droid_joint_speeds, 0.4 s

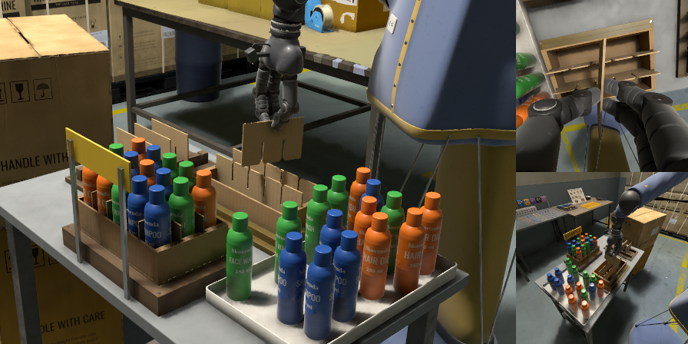R joints 127 -12 -106 99 -63 29 -83, 559 320 221, 7 -3 -100, 27 -96 4, 0, tips 0 -12 176, 15 9 178, -15 9 177. Torso joints 607. Base. Camera 917 1640 706, -22 -89 -40, -97 23 3

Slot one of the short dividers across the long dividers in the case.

[0.04, -0.24, 0.02, -0.16, 0.05, 0.05, -0.40, 1.00, 0.000, 0.000, 0.000, 0.000, 0.000, 0.000, 0.000, 0.000, 0.000, 0.000, 0.000, 0.000, 0.000]
